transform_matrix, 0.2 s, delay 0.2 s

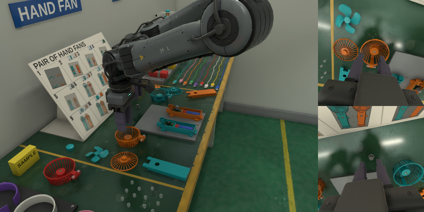R 322 -77 60, -1 0 -100, -1 -100 0, 26. L 259 158 83, 0 0 -100, 5 -100 0, 36. Base. Camera -68 736 524, 29 -81 -50, -94 -33 -2
right matrix: 1.000 -0.013 -0.006 0.322 -0.013 -1.000 0.003 -0.077 -0.006 -0.003 -1.000 0.060; gripper: 0.026
left matrix: 0.999 0.052 0.000 0.259 0.052 -0.999 0.002 0.158 0.000 -0.002 -1.000 0.083; gripper: 0.036
base: 0.000 0.000 0.000

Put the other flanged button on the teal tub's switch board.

right matrix: 1.000 -0.014 -0.004 0.321 -0.014 -1.000 0.002 -0.078 -0.004 -0.002 -1.000 0.046
